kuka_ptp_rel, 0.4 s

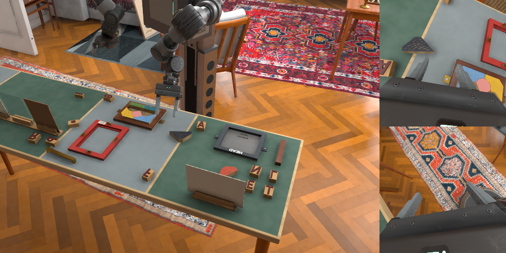R joints 111 2 -132 134 -74 11 125, 350 -260 90, -4 -57 -82, -100 8 0, 110. L joints 110 33 -146 136 -75 -49 48, 468 397 73, 54 35 -76, 55 -84 0, 67. Torso joints 725. Base. Camera 1229 1342 959, -54 -57 -62, -73 69 0

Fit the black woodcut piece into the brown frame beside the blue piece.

R: PTP_REL {A1 -0.17, A2 0.25, A3 -0.20, A4 -0.08, A5 -0.01, A6 -0.32, A7 -0.25}
L: PTP_REL {A1 -6.29, A2 27.45, A3 16.76, A4 -0.77, A5 13.13, A6 -4.69, A7 -51.11}
